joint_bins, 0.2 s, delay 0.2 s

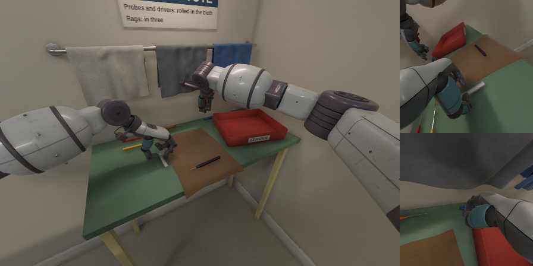R joints 124 38 -81 77 56 -86 72, 956 -265 75, -7 5 -100, 83 -55 -9, 0, tips 44 95 117, 40 136 150, 7 50 80. L joints 115 37 -78 97 93 -60 -20, 762 -10 18, 0 0 -100, -23 97 -1, 11, tips 24 -36 133, 26 -80 135, 9 -54 93. Torso joints 269. Base. Head -17 33. Camera 266 -26 438, 80 -25 -54, -29 -96 0

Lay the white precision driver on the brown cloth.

128 128 128 128 128 128 128 0 128 128 128 128 128 128 128 128 128 127 128 128 128 127 129 128 23 128 128 128 128 128 128 128 128 128 128 128 128 128 128 128
